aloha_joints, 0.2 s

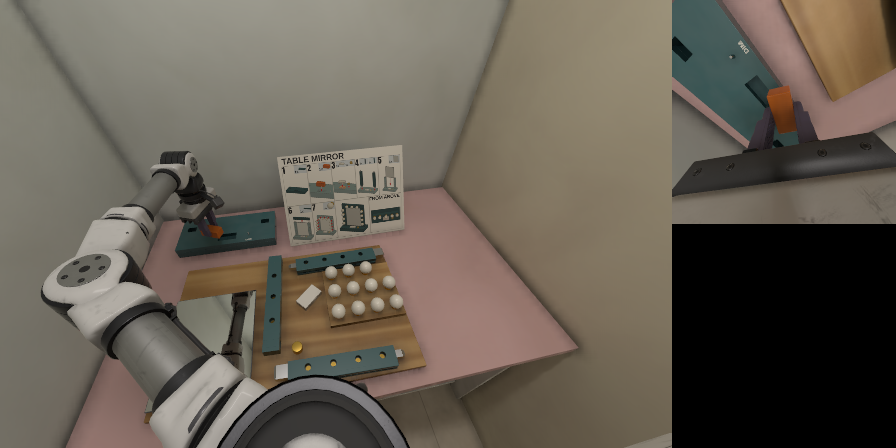R joints -52 92 96 59 86 86 106, 853 255 117, 0 2 -100, -92 39 0, 27. Torso joints 668. Base. Head -12 44. Camera 250 -16 663, 70 -14 -70, -20 -98 0
[-0.902, 1.611, 1.667, 1.029, 1.502, 1.507, 1.848, 0.25, 0.668, 0.000, 0.000, 0.000, -0.204, 0.776]

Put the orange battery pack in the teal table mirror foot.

[-0.845, 1.607, 1.672, 0.921, 1.498, 1.517, 1.748, 0.00, 0.668, 0.000, 0.000, 0.000, -0.204, 0.776]
